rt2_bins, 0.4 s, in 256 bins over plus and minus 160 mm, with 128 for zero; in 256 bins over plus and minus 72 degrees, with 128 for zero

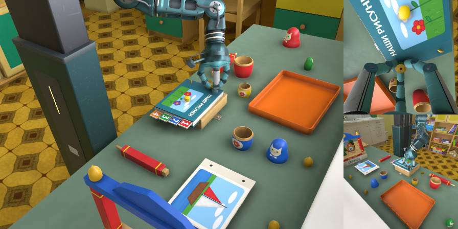R 218 -316 73, 0 1 -100, 80 60 1, 19, tips 0 -17 152, 15 9 151, -16 9 151. Base. Camera -545 -761 670, 60 50 -63, 60 -80 -7

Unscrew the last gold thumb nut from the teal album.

0 128 128 128 128 128 156 221 128 115 134 143 136 137 113 136 137 128 128 128
